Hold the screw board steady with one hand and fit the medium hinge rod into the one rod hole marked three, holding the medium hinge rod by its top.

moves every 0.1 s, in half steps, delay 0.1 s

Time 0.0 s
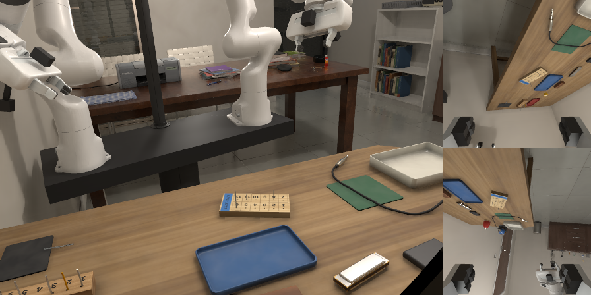C522 R410537433572570500487513598080e360458544 L562533506475586456564481426080e518457627

hold
R504502500500496502500 L498502496502506500500
R512506498500488504500 L494506486502514498500
R524514496500476510500 L490514474504526494500
R534520494498466514500 L482520464508540492500
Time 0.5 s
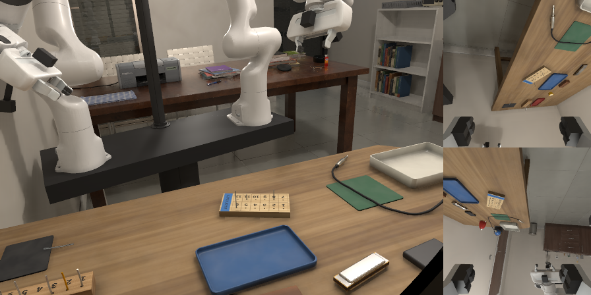C522 R412538433570572505480513597080e361457542 L561534504473587459558481421080e519456625

R542524492496458516500 L481524454510550490500
R546526491494452518500 L479526448508556488500
R548526491492450520500 L477528446506560486500
R550528493490450518500 L477528444506560486500
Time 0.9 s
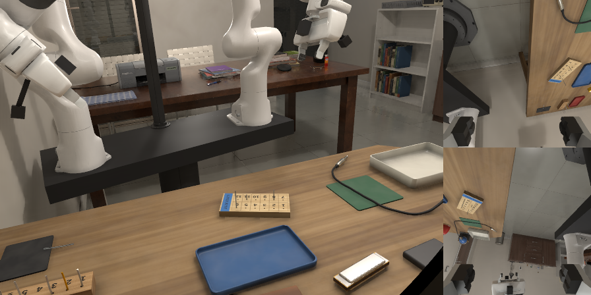C522 R421543432555580523447512584080e365455529 L557539494468592477521484404080e526454611

R550528491488450516500 L477528444504560484500
R548528491486450516500 L477528444502560484500
R548526491486450514500 L477528444498560484500
R548526489484450514500 L479528444496558484500
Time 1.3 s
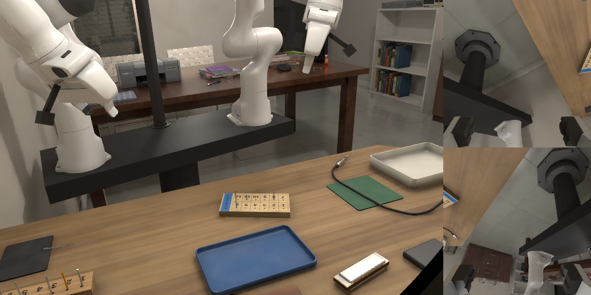C522 R432549430533589532418510556080e372454516 L552545481473596494473487405080e531456594

R548526489482452512500 L479528444496558484500
R550526489480452508500 L479528444494558486500
R550528489480450506500 L477528442492558486500
R550528489480450506500 L477528442490560486500
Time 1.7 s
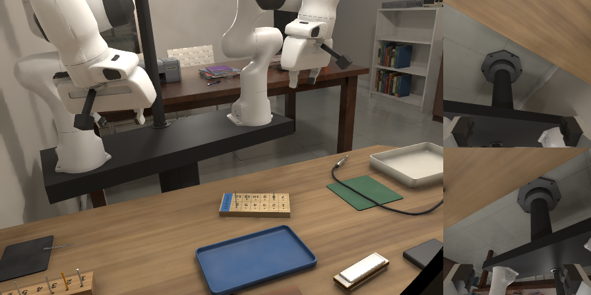C522 R443555427514595529402508520080e379456507 L547551469483599501432489427080e533460581

R550526487478450504500 L479528444488560488500
R550526487478450500500 L479528444486558490500
R550526489478450498500 L477526442484558490500
R550526489478452496500 L477526440484560492500
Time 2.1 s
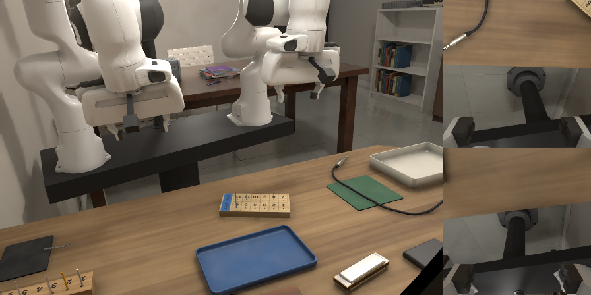C522 R454561424503599517402506480080e385458501 L542558456492600499406492467080e534465570

R552526487478452494500 L479528442484558494500
R552526487478450492500 L479528442482558496500
R552526487480450490500 L477526442482558500500
R552524487480452488500 L477526442482558500500
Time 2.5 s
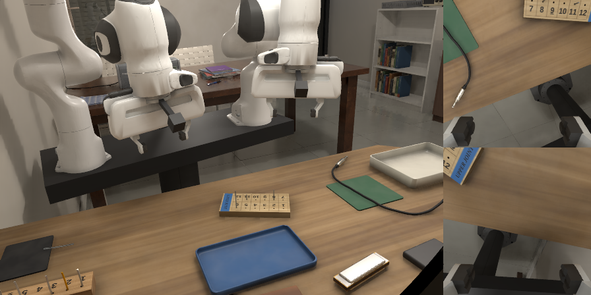C522 R465567421503600502418504443080e390461497 L537564443493599491401495514080e535470561

R552526487482452486500 L479528440482558502500
R550526489484450484500 L477526442482560504500
R552526487486450482500 L479526442482560508500
R552526489486452482500 L477526442484558510500
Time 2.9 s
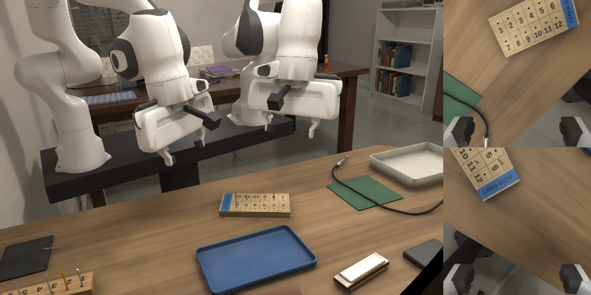C522 R477573419515599493446502416080e394464492 L531569430485598484418497558080e539479552

R548524487488454482500 L479524444486554510500
R544522489492458482500 L481524450488550510500
R534516490494468484500 L484518460490540510500
R524512492496478488500 L490512472494528508500
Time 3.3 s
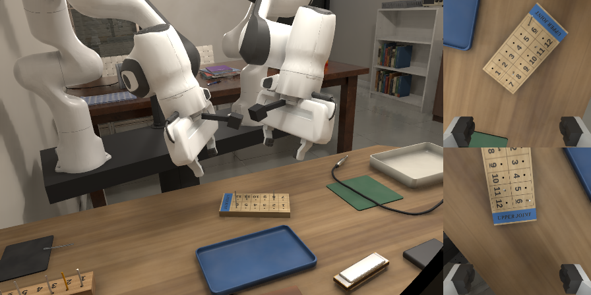C522 R488577416529596494478500402080e397469484 L526575419472595484449499586080e544491543

R512506496498486492500 L494504484496514504500
R504502498 L498500494498504502500
L500502500
hold
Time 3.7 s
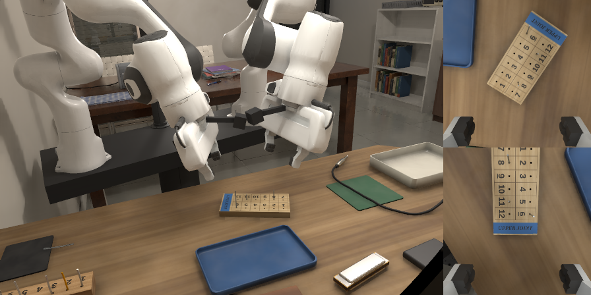C522 R490579416534594495487500401080e398471481 L525576416468593485458500591080e545498540

hold
hold
R500510500500500498500 L496508498498500502489
R502524500500500496500 L492520496498500504467
R502540502500500494500 L488536496498500506500
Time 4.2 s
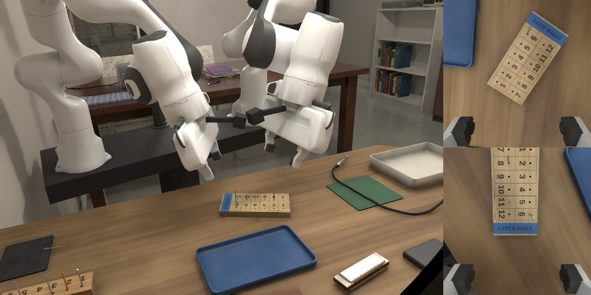C522 R490579416534594495487500401080e397471480 L525577416467593484457500590080e546498539

R502546502498500490500 L486544496496500508460
R502550502498502490500 L484546496494500508460
R502550502500502490500 L484546494496500508460
R502540502500500492500 L488538496498500508466
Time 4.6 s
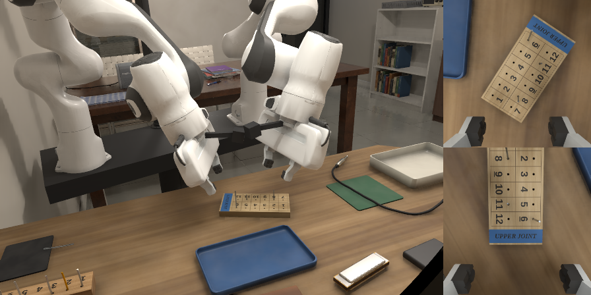C522 R491589416540592494486500401080e399476475 L522585415462591482458501591048e547502538

R500528498498500494500 L492526498498500506500
R502514502 L496510498
hold
hold
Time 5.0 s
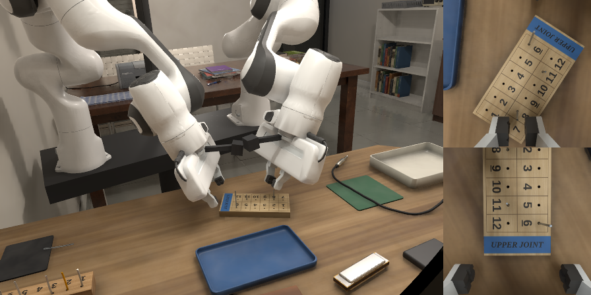C522 R491595416544590494486500401080e399480470 L520591414459589481458500591014e548506536

hold
R504510498 L502508502
R510520498 L502516502500498500500
R514526498 L502524500
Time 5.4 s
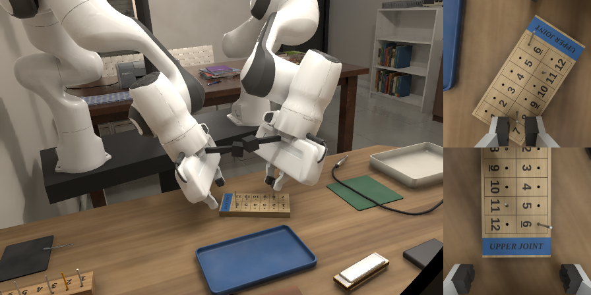C522 R492597416544590494486500401080e399480469 L520592414459589480458500591014e548506536

R514524498 L498524500
R512522500 L498518500
R508516498 L500512500
R504508500 L500504500
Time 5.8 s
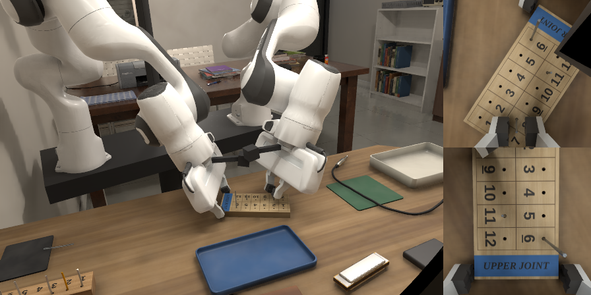C522 R494602416543590494486500401080e402485467 L520597414459589480457500590014e548509535

L500502500
hold
R500500500502500500486
hold
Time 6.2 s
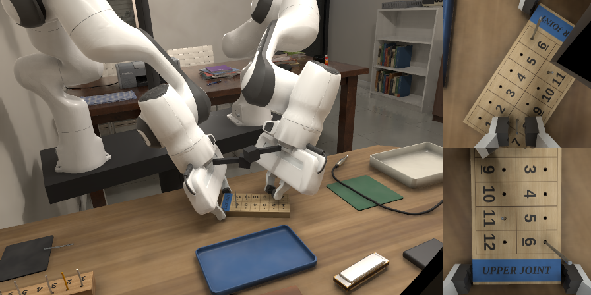C522 R495602416544590494486500401080e403485467 L520597414459589480457500590014e548509535

hold
hold
R500500500
hold
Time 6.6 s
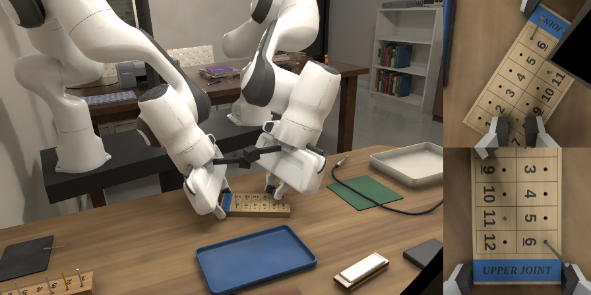C522 R495602416544590495486501401075e403485467 L520597414459589480457500590014e548509535

hold
hold
L500500500500500500486
hold
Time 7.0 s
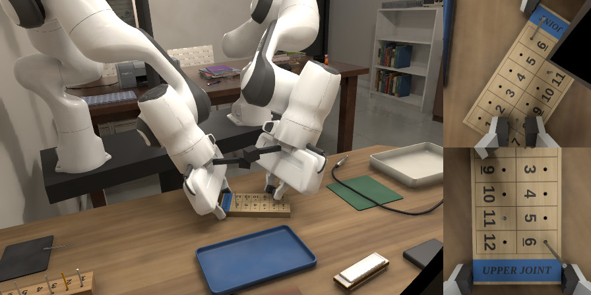C522 R495602416544590495486501401075e403486466 L520597414459589480457500590014e548509535

hold
hold
hold
hold
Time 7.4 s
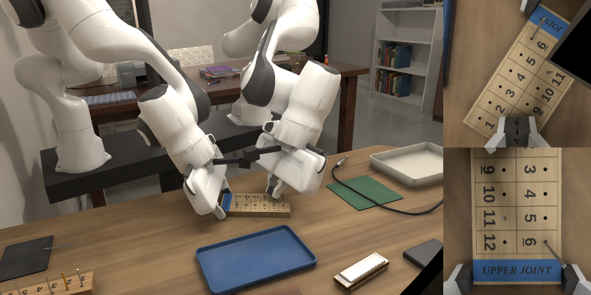C522 R495602416544590495486501401075e403486466 L520597414459589480457500590001e548509535

L500498500
L500492500
L500486500
L500482500
L500482500
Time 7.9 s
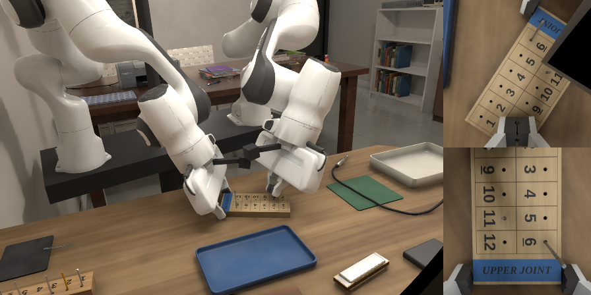C522 R495602416544590495486501401075e403486467 L520596414459589480457500590001e548508535

L500486500
L494490492
L482492478
L472496468
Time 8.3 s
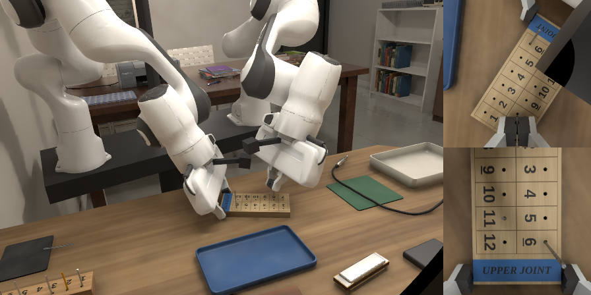C522 R495602416544590495486501401075e403486466 L520592414459589480457500590001e547507536

L470504466
L480508474
L490510486
L500508496
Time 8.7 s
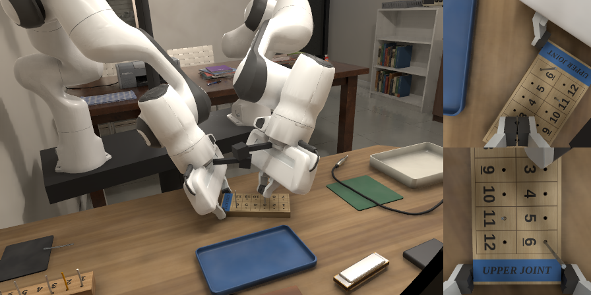C522 R495602416544590495486501401075e403486467 L514593407459589481457500590001e542515532

hold
L500500500
hold
hold
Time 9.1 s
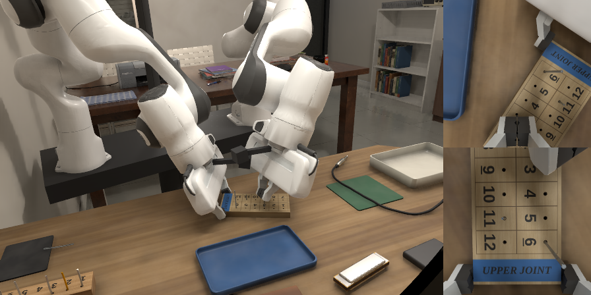C522 R495602416544590495486501401075e403486466 L514594407459589480457500590001e542516531

hold
L500502498
L500504498
L500508500
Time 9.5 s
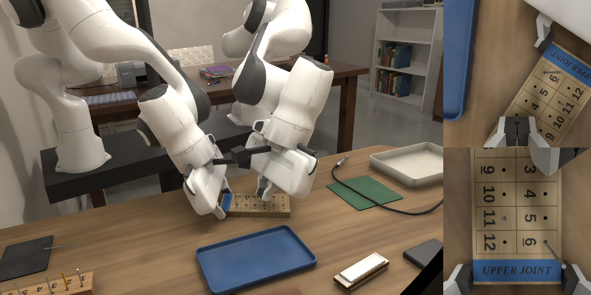C522 R495602416544590495486501401075e403486467 L514594407459589480457500590001e542516531

L500510500
L500510500
L500500500
hold
hold
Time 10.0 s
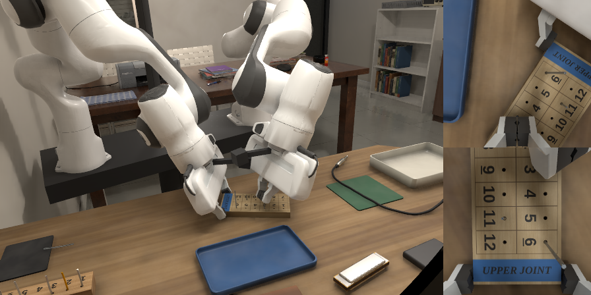C522 R495602416544590495486501401075e403486467 L514595406459589480457500590001e541517531

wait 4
L500502500
L500504500
L500506500
L500508500
L500510500
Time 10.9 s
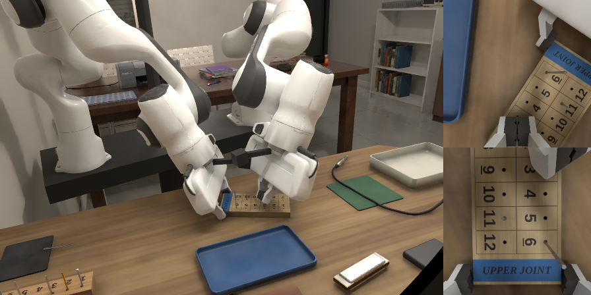C522 R495602416544590495486501401075e403486467 L514596406459589480457500590001e541517531

L500506500
L500506500
L500506500
hold
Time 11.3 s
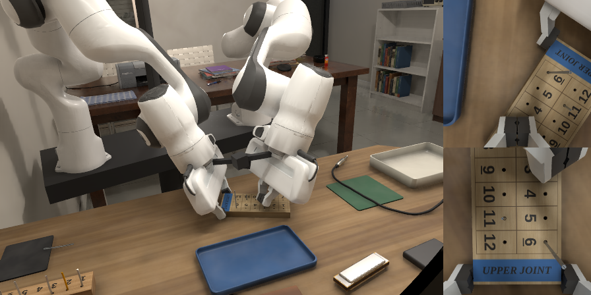C522 R495602416544590495486501401075e403486467 L514597406459589480457500590001e541518531

hold
L500500500500500500513
hold
hold
